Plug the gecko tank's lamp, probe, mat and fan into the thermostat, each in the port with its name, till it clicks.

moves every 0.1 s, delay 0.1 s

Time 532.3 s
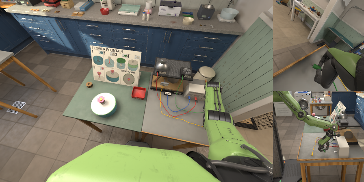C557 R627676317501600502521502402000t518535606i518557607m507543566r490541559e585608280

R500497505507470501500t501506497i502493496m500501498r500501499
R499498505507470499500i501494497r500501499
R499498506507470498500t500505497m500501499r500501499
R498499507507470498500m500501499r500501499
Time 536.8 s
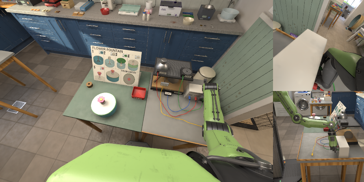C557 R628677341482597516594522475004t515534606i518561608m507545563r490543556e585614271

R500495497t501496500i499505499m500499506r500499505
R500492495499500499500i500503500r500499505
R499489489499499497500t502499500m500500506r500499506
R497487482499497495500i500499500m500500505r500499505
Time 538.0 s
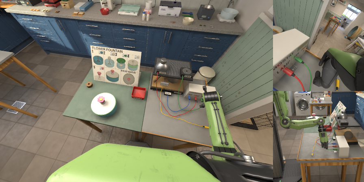C557 R624669324493599513599509485010t517529607i517565608m506544574r490540566e589620247

hold
hold
hold
R499501495501506500500t500499500i500501500
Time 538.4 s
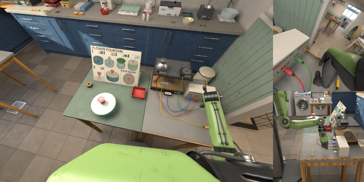C557 R624669324493599513599509485010t517529607i517565608m506544574r490540566e589620247

R498501490502513501500
R497502484504519501500
R496503480505525500500
R496504477505529499500
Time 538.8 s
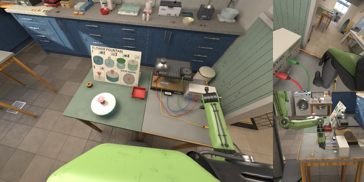C557 R623670319496598519593511465011t517528607i517566608m506544574r490540566e589620246

R496505476505531499500
R496506476504532498500
R495508476503532497500
R495510477503532496500
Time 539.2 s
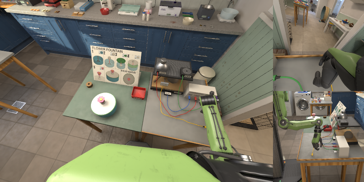C557 R622673309509596525567512427011t517528607i517566608m506544574r490540566e587621243

R495511477503532495500
R496511478502530494500
R496510481501527494500
R496508485501521495500
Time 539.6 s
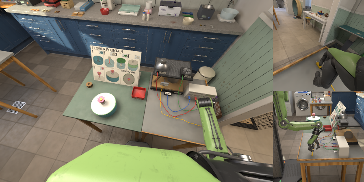C557 R621677299528594520529511405011t517528607i517566608m506544574r490540566e584623243

R496506490500515496500
R498504494500509498500
R500501498500503499500
R500500499
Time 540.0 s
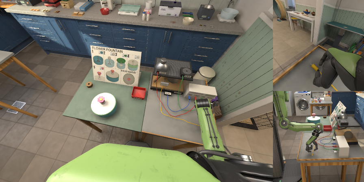C557 R620680295536592514511511401011t517528607i517566608m506544574r490540566e582624244

R500500500500500500500
hold
hold
hold
R503504500497502501500
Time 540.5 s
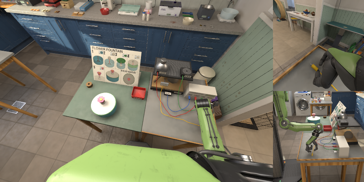C557 R620680295536592514511511401011t517528607i517566608m506544574r490540566e582624244

R506509500494504503500
R506513500492506505500
R504514500492506505500t500504500i500496500
R502512500494505505500t500505500i500495500
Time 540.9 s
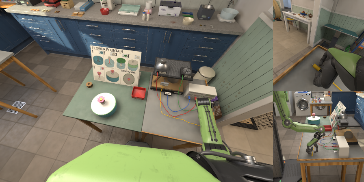C557 R622684294532595503504502400011t517528607i517566608m506544574r490540566e582623251

R500508500496503504500
R500504500498502502500i501495500
hold
R500502498t499499501i500499500
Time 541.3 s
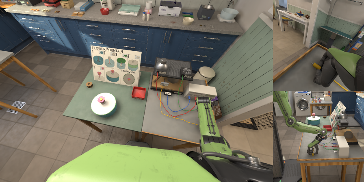C557 R622687295528596497499497400004t518533606i518561608m506544574r490540566e582622258

Rt500505497i501492495m500500498r500500498
R500501498500499500500t501514492i503484490m500500497r500500497
R501498498502498498500t502520488i504480486m500500497
R502493498504496496500t502518490i504483489m500500497r500500497
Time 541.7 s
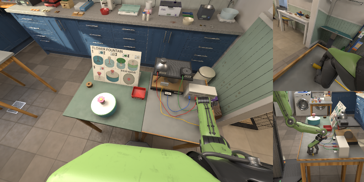C557 R622687294528596497500497400001t518535604i519557606m507544572r490541564e581622258

R502486499506493495500t503516492i503484491m500500497r500500497
R502483501507490496500t502512495i502488494m500500497
R503482505507485498500t501507498i501492497m500500497r500500497
R505483509507480499500t501504498i501494497m500500497
